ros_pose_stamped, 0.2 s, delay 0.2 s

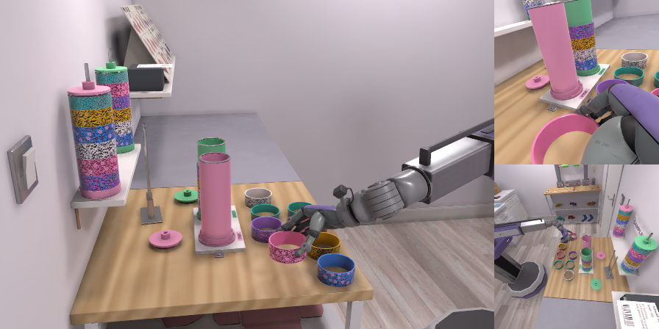R 837 213 95, 72 16 -68, 21 -98 0, 82, tips 15 -2 122, 21 96 121, 4 94 123, -13 92 120, -28 91 103. Base. Camera 1061 1104 611, -13 -93 -34, -99 14 0
pose: {position: {x: 0.8373, y: 0.2125, z: 0.0949}, orientation: {x: -0.912, y: -0.098, z: -0.397, w: 0.044}}
gripper: {position: 0.0817}
thumb: {thumb_x: 0.0149, thumb_y: -0.0017, thumb_z: 0.1222}
index: {index_x: 0.0210, index_y: 0.0956, index_z: 0.1214}
middle: {middle_x: 0.0037, middle_y: 0.0944, middle_z: 0.1231}
ring: {ring_x: -0.0127, ring_y: 0.0918, ring_z: 0.1196}
little: {little_x: -0.0281, little_y: 0.0912, little_z: 0.1035}
base: {forward: 0.0000, left: 0.0000, turn_left: 0.000}

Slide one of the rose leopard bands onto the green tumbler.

pose: {position: {x: 0.8548, y: 0.1634, z: 0.1886}, orientation: {x: -0.911, y: -0.098, z: -0.399, w: 0.044}}
gripper: {position: 0.0671}
thumb: {thumb_x: 0.0159, thumb_y: 0.0132, thumb_z: 0.1227}
index: {index_x: 0.0212, index_y: 0.0862, index_z: 0.1230}
middle: {middle_x: 0.0038, middle_y: 0.0919, middle_z: 0.1232}
ring: {ring_x: -0.0128, ring_y: 0.0916, ring_z: 0.1196}
little: {little_x: -0.0281, little_y: 0.0913, little_z: 0.1037}
base: {forward: 0.0000, left: -0.0001, turn_left: 0.000}
